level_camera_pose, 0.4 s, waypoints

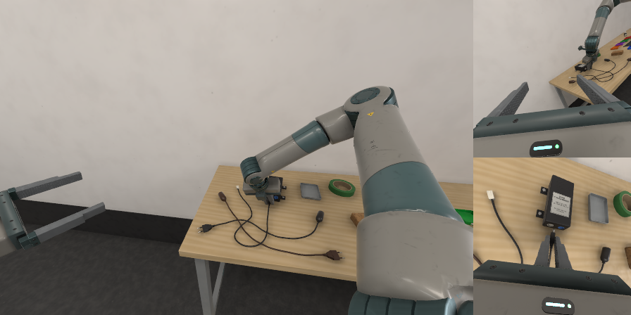R 139 519 608, 34 84 43, 93 -23 -27, 13. L -385 297 383, 60 7 79, 76 26 -60, 128. Camera 553, 0 46 89, 100 0 0
R535630402534584543593477473013 L404574346560507579576526440128

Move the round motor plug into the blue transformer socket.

R538630401505586551595511472000
